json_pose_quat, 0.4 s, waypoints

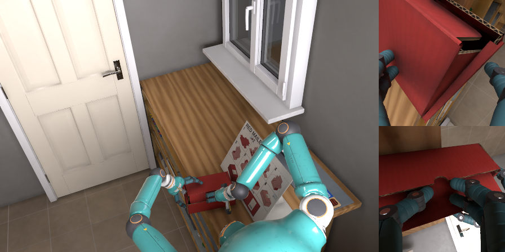R 460 -90 100, 64 15 -76, 13 95 30, 21, tips 0 -20 146, 12 19 147, -12 18 146. L 560 -25 71, -10 -60 -80, -20 80 -57, 118, tips 0 67 146, 12 -69 146, -12 -67 146. Base. Camera -439 415 1389, 70 -33 -64, -48 -87 -8
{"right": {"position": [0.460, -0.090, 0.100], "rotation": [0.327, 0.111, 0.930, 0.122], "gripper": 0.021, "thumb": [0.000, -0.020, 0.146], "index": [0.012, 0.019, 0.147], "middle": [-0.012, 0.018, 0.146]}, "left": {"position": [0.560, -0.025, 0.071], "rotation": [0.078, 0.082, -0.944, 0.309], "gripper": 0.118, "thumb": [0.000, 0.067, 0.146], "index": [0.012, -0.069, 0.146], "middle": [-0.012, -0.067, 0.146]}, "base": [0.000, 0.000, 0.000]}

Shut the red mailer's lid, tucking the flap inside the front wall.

{"right": {"position": [0.444, -0.092, 0.140], "rotation": [0.258, 0.113, 0.951, 0.126], "gripper": 0.022, "middle": [-0.012, 0.018, 0.147]}, "left": {"position": [0.555, -0.023, 0.053], "rotation": [0.078, 0.080, -0.947, 0.301], "gripper": 0.100, "thumb": [0.000, 0.067, 0.145], "index": [0.012, -0.054, 0.150], "middle": [-0.012, -0.066, 0.146]}}
